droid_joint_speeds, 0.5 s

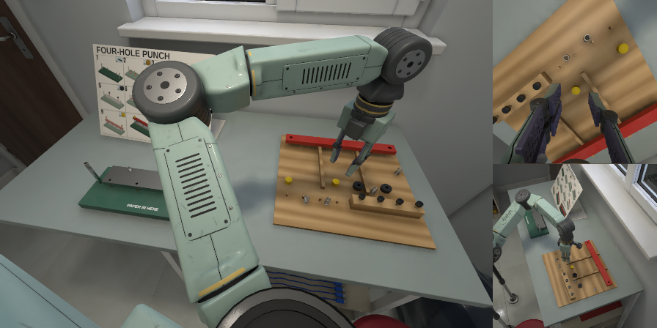R joints -56 111 77 109 66 95 -36, 663 -25 126, -1 1 -100, 37 93 0, 39. Torso joints 555. Base. Camera 228 34 504, 62 30 -73, 43 -90 0

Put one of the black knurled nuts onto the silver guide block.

[0.64, 0.01, 0.29, -0.39, 0.09, -0.12, -0.59, 0.68, 0.000, 0.000, 0.000, 0.000]
